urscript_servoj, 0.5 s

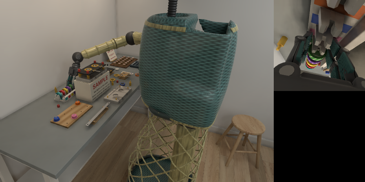R joints 78 35 84 88 -75 -55 -51, 800 -10 895, -4 52 -85, -100 -9 -1, 43. Torso joints 752. Base. Camera -202 945 1575, 36 -79 -49, -91 -42 2
servoj([1.3670, 0.6043, 1.4675, 1.5272, -1.3100, -0.9568, -0.8920])
rq_move(156)
set_torso([0.752])
set_base([0.000, 0.000, 0.0000])

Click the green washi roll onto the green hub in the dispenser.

servoj([1.3663, 0.6042, 1.4659, 1.5263, -1.3106, -0.9552, -0.8928])
rq_move(133)
